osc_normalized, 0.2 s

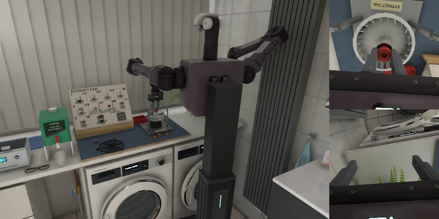R 367 -342 315, 0 0 -100, -10 100 0, 110. L 567 164 170, 0 0 -100, -18 98 0, 25. Base. Camera -956 533 739, 90 -26 -34, -28 -96 0

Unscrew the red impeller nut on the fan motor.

[0.000, 0.000, 0.000, 0.000, 0.000, 0.000, -1.00, -0.001, 0.006, 0.000, 0.000, 0.000, 0.005, 0.33, 0.000, 0.000, 0.000]
